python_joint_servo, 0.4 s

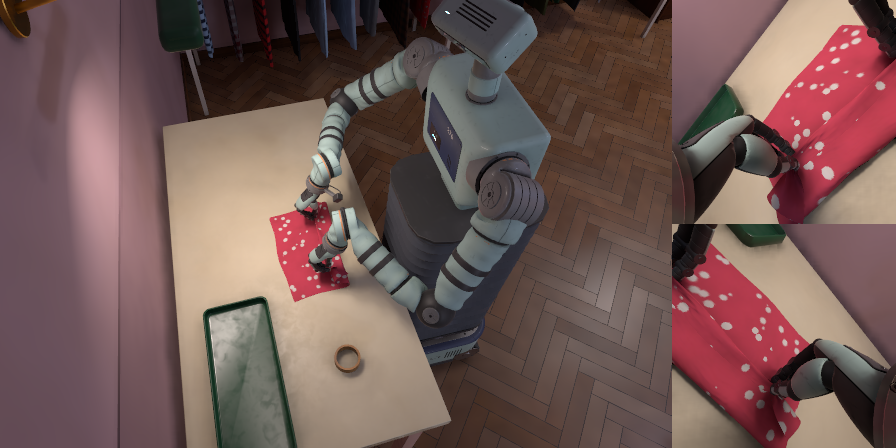R joints 41 34 -56 111 64 -110 104, 405 -91 34, -25 -1 -97, 97 0 -25, 0, tips 12 34 105, 17 43 106, 3 37 104. L joints 30 24 -42 111 58 -119 95, 403 87 33, -25 0 -97, -97 0 25, 0, tips 13 -35 105, 18 -46 105, 3 -39 106. Torso joints 287. Base. Camera 528 728 1133, -14 -57 -81, -97 23 0
right.servo_j([0.710, 0.598, -0.969, 1.945, 1.111, -1.924, 1.817])
right.gripper.move(0.000)
right.move_thumb(0.012, 0.034, 0.105)
right.move_index(0.017, 0.043, 0.106)
right.move_middle(0.003, 0.037, 0.104)
left.servo_j([0.522, 0.416, -0.741, 1.936, 1.007, -2.084, 1.664])
left.gripper.move(0.000)
left.move_thumb(0.013, -0.035, 0.105)
left.move_index(0.018, -0.046, 0.105)
left.move_middle(0.003, -0.039, 0.106)
torso.move(0.287)
base.move(0.000, 0.000, 0.000)

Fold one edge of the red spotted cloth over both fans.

right.servo_j([0.712, 0.596, -0.966, 1.932, 1.111, -1.907, 1.802])
right.move_thumb(0.013, 0.047, 0.101)
right.move_index(0.016, 0.033, 0.102)
right.move_middle(0.004, 0.036, 0.103)
left.servo_j([0.526, 0.415, -0.741, 1.923, 1.003, -2.072, 1.655])
left.move_thumb(0.014, -0.046, 0.101)
left.move_index(0.017, -0.042, 0.103)
left.move_middle(0.004, -0.035, 0.103)
